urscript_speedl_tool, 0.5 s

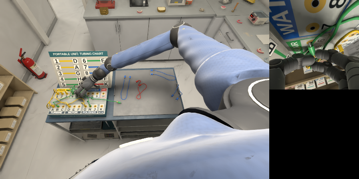R -423 810 474, -78 59 -23, 7 -29 -95, 0, tips 0 -10 159, 15 11 160, -15 4 160. Base. Head -25 58. Camera 899, 0 85 52, 100 0 0

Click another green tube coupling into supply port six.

speedl(in_tool([0.009, -0.001, -0.047, 0.00, 0.00, 0.00]), a=5)
rq_move(255)
set_thumb([0.000, 0.000, 0.000])
set_index([0.000, 0.000, 0.000])
set_middle([0.000, 0.000, 0.000])
set_base([0.000, 0.000, 0.000])
set_head([0.00, 0.00])
